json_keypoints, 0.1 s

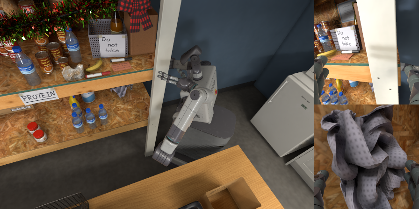R 753 -5 762, 43 -1 -90, 90 -6 43, 126, tips 0 -75 146, 12 74 147, -12 74 147. L 290 278 1293, 90 -43 -7, -44 -87 -23, 126, tips 0 75 145, 12 -74 147, -12 -74 147. Camera 104 1048 1937, 19 -62 -76, -91 -39 10
{"right": {"points": [700.8, -3.8, 870.3, 687.0, -0.9, 730.5, 818.5, -9.0, 793.7], "thumb": [0.0, -74.9, 145.6], "index": [11.5, 73.6, 146.7], "middle": [-11.5, 73.6, 146.7]}, "left": {"points": [181.9, 329.7, 1301.3, 258.1, 214.4, 1275.8, 321.7, 341.6, 1309.3], "thumb": [0.0, 75.2, 145.4], "index": [11.5, -74.1, 146.5], "middle": [-11.5, -74.1, 146.5]}}

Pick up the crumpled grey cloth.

{"right": {"points": [710.5, -4.0, 850.4, 696.7, -1.1, 710.7, 828.2, -9.4, 773.8]}, "left": {"points": [182.1, 329.8, 1301.5, 258.1, 214.5, 1276.0, 321.8, 341.6, 1309.5]}}
